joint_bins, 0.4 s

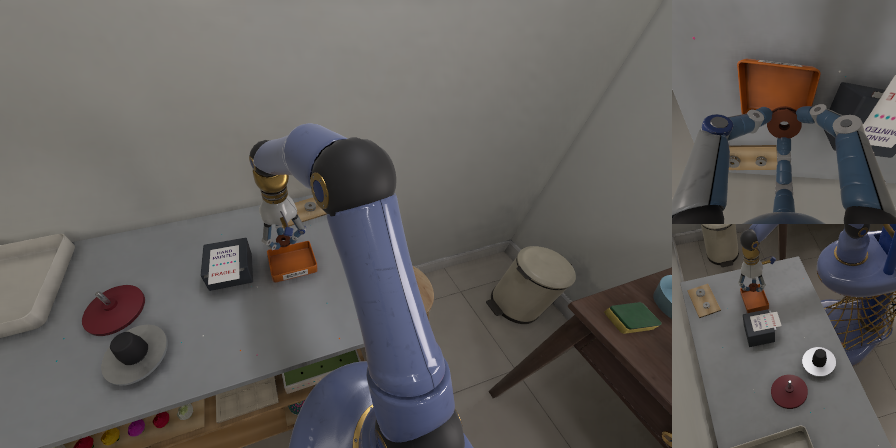R joints -6 33 9 88 -6 60 -51, 560 106 114, 1 0 -100, 40 92 0, 32, tips 0 -24 146, 21 12 146, -21 12 146. Torso joints 472. Base. Camera 18 127 698, 67 -21 -71, -30 -95 0

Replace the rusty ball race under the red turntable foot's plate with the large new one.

128 132 122 154 129 97 145 32 128 128 128 128 128 128 128 128 128 128 128 128 128
